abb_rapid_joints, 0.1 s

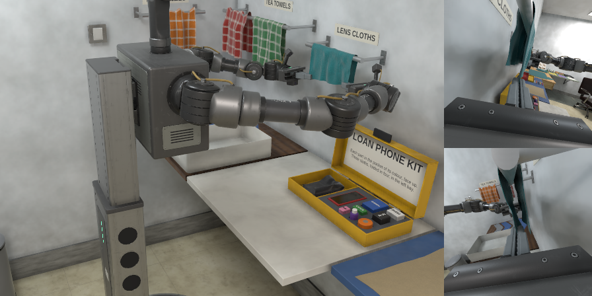R joints 82 26 -77 55 -26 56 -115, 709 -71 1181, 4 100 -5, 100 -4 0, 2. L joints 78 39 -89 71 11 45 -94, 701 135 1164, 24 -97 9, -97 -24 0, 2. Torso joints 770. Base. Camera -403 -1389 1648, 39 83 -39, 90 -43 1
T_ROB_R: MoveAbsJ [82.1,26.2,-77.4,55.4,-26.0,55.9,-114.9], vmax, fine, tool0;
T_ROB_R: g_MoveTo 1.7;
T_ROB_L: MoveAbsJ [77.6,38.9,-89.5,70.9,10.7,45.1,-94.2], vmax, fine, tool0;
T_ROB_L: g_MoveTo 1.8;
Set_torso [770.2];
Set_base [0.0,0.0,0.0];

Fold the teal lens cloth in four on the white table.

T_ROB_R: MoveAbsJ [80.3,29.4,-74.6,62.6,-26.4,51.9,-113.2], vmax, fine, tool0;
T_ROB_R: g_MoveTo 0.0;
T_ROB_L: MoveAbsJ [78.5,41.0,-89.9,75.0,9.4,44.2,-93.2], vmax, fine, tool0;
T_ROB_L: g_MoveTo 0.0;
